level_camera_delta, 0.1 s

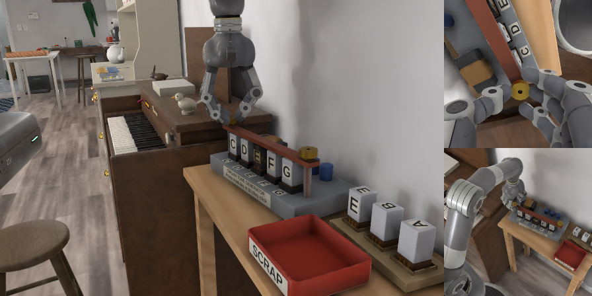R 13 194 829, 0 100 0, -100 0 1, 24, tips 0 -21 175, 30 13 176, 0 26 179, -30 13 176. Camera 1130, -1 32 95, 100 4 0

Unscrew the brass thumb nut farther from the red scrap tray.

R500500500500501500485t500505499i500500500m500492498r500500500
